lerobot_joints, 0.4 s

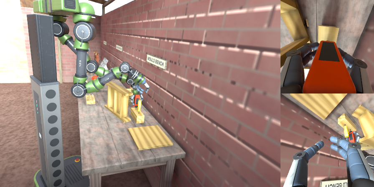R joints 40 -12 138 0 -69 -140, 429 -437 353, 56 7 -83, -34 93 -15, 16, tips 0 -17 145, 12 16 147, -12 16 147. L joints -41 37 44 -17 -43 -154, 594 -190 139, 0 0 -100, 92 -39 0, 41, tips 0 30 145, 12 -29 146, -12 -29 146. Torso joints 749. Base. Camera -457 -1317 745, 66 68 -31, 73 -67 8
{"right_j1.pos": 39.7, "right_j2.pos": -11.8, "right_j3.pos": 138.2, "right_j4.pos": -0.4, "right_j5.pos": -68.9, "right_j6.pos": -139.7, "right_grip.pos": 13, "right_thumb_x.pos": 0.0, "right_thumb_y.pos": -17.0, "right_thumb_z.pos": 145.4, "right_index_x.pos": 11.5, "right_index_y.pos": 15.7, "right_index_z.pos": 147.0, "right_middle_x.pos": -11.5, "right_middle_y.pos": 15.9, "right_middle_z.pos": 146.8, "left_j1.pos": -40.6, "left_j2.pos": 37.0, "left_j3.pos": 44.0, "left_j4.pos": -16.7, "left_j5.pos": -43.3, "left_j6.pos": -153.9, "left_grip.pos": 33, "left_thumb_x.pos": 0.0, "left_thumb_y.pos": 29.5, "left_thumb_z.pos": 145.5, "left_index_x.pos": 11.5, "left_index_y.pos": -28.6, "left_index_z.pos": 146.4, "left_middle_x.pos": -11.5, "left_middle_y.pos": -28.6, "left_middle_z.pos": 146.5, "t1.pos": 748.6, "forward.pos": 0.0, "left.pos": 0.0, "turn_left.pos": 0.0}

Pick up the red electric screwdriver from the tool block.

{"right_j1.pos": 39.7, "right_j2.pos": -11.9, "right_j3.pos": 138.3, "right_j4.pos": -0.4, "right_j5.pos": -68.9, "right_j6.pos": -139.7, "right_grip.pos": 13, "right_thumb_x.pos": 0.0, "right_thumb_y.pos": -17.3, "right_thumb_z.pos": 145.5, "right_index_x.pos": 11.5, "right_index_y.pos": 15.6, "right_index_z.pos": 147.0, "right_middle_x.pos": -11.5, "right_middle_y.pos": 16.3, "right_middle_z.pos": 146.9, "left_j1.pos": -40.6, "left_j2.pos": 36.9, "left_j3.pos": 44.1, "left_j4.pos": -16.7, "left_j5.pos": -43.4, "left_j6.pos": -153.9, "left_grip.pos": 16, "left_thumb_x.pos": 0.0, "left_thumb_y.pos": -6.1, "left_thumb_z.pos": 129.1, "left_index_x.pos": 11.5, "left_index_y.pos": 0.7, "left_index_z.pos": 136.2, "left_middle_x.pos": -11.5, "left_middle_y.pos": 0.6, "left_middle_z.pos": 136.3, "t1.pos": 748.6, "forward.pos": -0.2, "left.pos": 0.0, "turn_left.pos": 0.0}
